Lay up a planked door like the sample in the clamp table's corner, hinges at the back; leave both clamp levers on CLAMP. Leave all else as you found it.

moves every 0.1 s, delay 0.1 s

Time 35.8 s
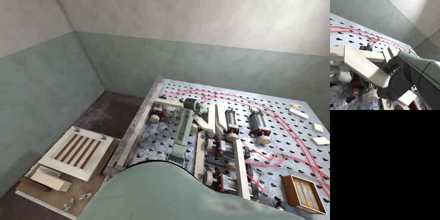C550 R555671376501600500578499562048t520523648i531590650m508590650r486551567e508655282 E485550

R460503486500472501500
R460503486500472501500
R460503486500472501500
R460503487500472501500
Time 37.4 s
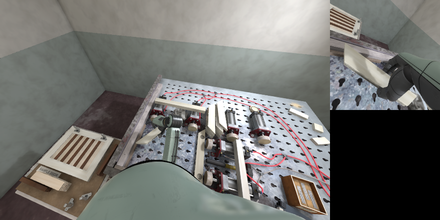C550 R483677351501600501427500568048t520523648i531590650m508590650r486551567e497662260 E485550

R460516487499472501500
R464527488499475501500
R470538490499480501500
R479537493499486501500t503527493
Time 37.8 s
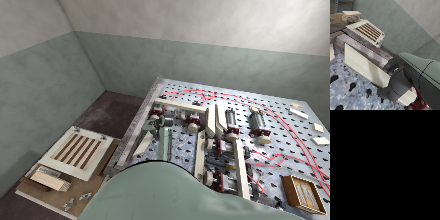C550 R469687346501600501408501539048t520523648i531590650m508590650r486551567e495662260 E485550

R488526496499492501500
R494514498499496501500
hold
hold
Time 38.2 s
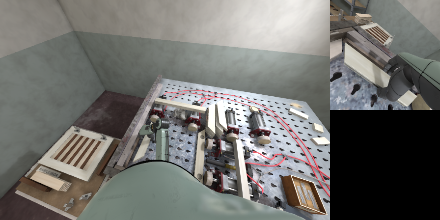C550 R464697344500600500404500528048t520523648i531590650m508590650r486551567e494663258 E485550

hold
hold
R500505500
R500512500
R500516500
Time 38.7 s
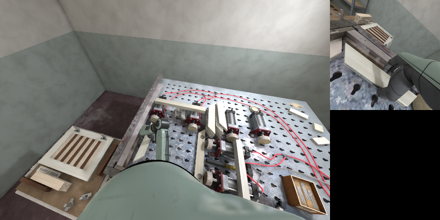C550 R464698345500600500404500528048t520523648i531590650m508590650r486551567e494663258 E485550

R500517500
R500513500
R501509500t502521496i499488498m499488497
R501503500501500501500t500507499i500496499m500496499
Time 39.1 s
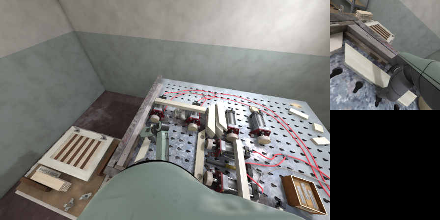C550 R464705345500600500404500528048t521523648i531590650m508590650r486551567e494663257 E485550

R501500500501500502500t500499500i500501500m500501500
R500500500501500503500
R499498500501500504500i500501500m500501500
R499496498502500509500t500501500i500501500m500501500
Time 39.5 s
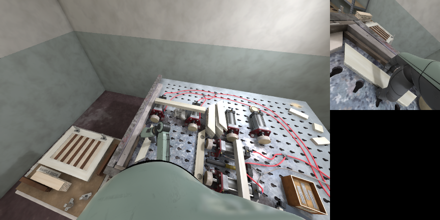C550 R464705345495600502404495528052t520520648i531592650m508591650r486551567e495663255 E485550

R500494496504500515500t500498500i500503500m500503500
R501494495505500518500t500494500i500506500m500507500r500499504
R502493495505500519500t500490500i500509500m500510500r500497507
R501494495505500518500t499489500i500510500m500510500r500497508
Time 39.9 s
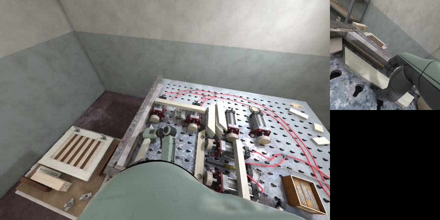C550 R463702343470595509409469526065t520514648i531598650m509599650r487550571e496664251 E485550

R498495497505500517500t499490500i500510500m500509500r500499507
R492496500503500512500t500490500i500510500m500509500r500500505
R487497502501500507500t500488500i500511500m500510500
R483499503t500488500m500508500r500500502
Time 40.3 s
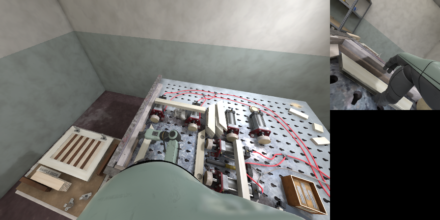C550 R459699343453587514416451524093t519500648i531612650m509611650r487548579e495664249 E485550

R481501504500500501500t501492500
R481503505
R483503505t501502501
R487503503t501506501
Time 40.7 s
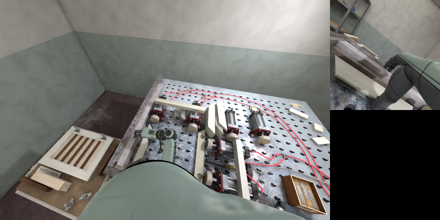C550 R452698345453587513416452524108t519489648i531616650m509615650r487548580e495664250 E485550

R490502502t501507501
Rt501508501
R497501500t501506501
hold
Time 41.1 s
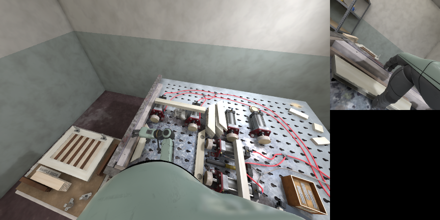C550 R450698346453587514416451524101t520496649i531616650m509615650r487548580e495664250 E485550

Rt500504501
R500500501t500503500
R503500505
R508500511
